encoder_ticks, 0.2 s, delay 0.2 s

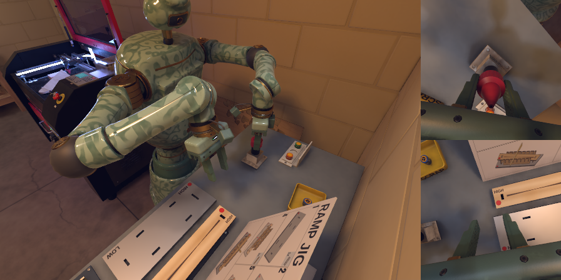R joints 100 66 -69 119 -139 124 19, 487 -321 163, 28 -5 -96, -19 -98 0, 40. L joints 106 -6 -90 66 -121 111 54, 514 -83 93, 0 0 -100, -30 95 0, 40. Torso joints 250. Base. Camera 666 -639 576, -41 65 -64, 86 50 -4
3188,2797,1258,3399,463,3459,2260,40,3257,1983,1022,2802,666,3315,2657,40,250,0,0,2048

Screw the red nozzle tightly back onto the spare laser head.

3189,2796,1257,3398,463,3459,2259,40,3292,1983,966,2805,753,3254,2096,0,250,0,0,2048
